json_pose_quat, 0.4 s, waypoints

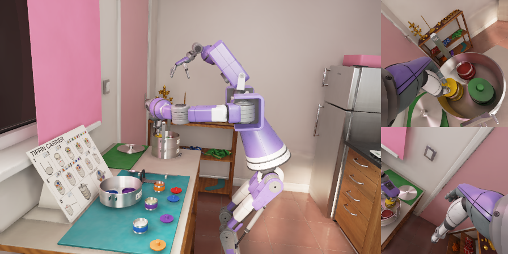R 464 -370 480, 0 0 -100, 100 0 0, 96, tips 15 -12 123, 21 106 124, 4 106 125, -13 107 122. L 551 -120 136, -1 0 -100, -1 100 0, 1, tips 15 -36 125, 15 -61 125, 7 -44 66, -10 -41 59. Base. Camera 197 1581 623, 9 -97 -24, -99 -10 6
{"right": {"position": [0.464, -0.370, 0.480], "rotation": [0.001, 0.707, 0.707, 0.001], "gripper": 0.096, "thumb": [0.015, -0.012, 0.123], "index": [0.021, 0.106, 0.124], "middle": [0.004, 0.106, 0.125], "ring": [-0.013, 0.107, 0.122]}, "left": {"position": [0.551, -0.120, 0.136], "rotation": [0.005, 0.004, -1.000, 0.000], "gripper": 0.001, "thumb": [0.015, -0.036, 0.125], "index": [0.015, -0.061, 0.125], "middle": [0.007, -0.044, 0.066], "ring": [-0.010, -0.041, 0.059]}, "base": [0.000, 0.000, 0.000]}

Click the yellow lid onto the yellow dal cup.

{"left": {"position": [0.551, -0.121, 0.126], "rotation": [0.011, 0.005, -1.000, -0.001], "gripper": 0.000, "thumb": [0.016, -0.042, 0.123], "index": [0.016, -0.055, 0.124], "ring": [-0.010, -0.042, 0.058]}}
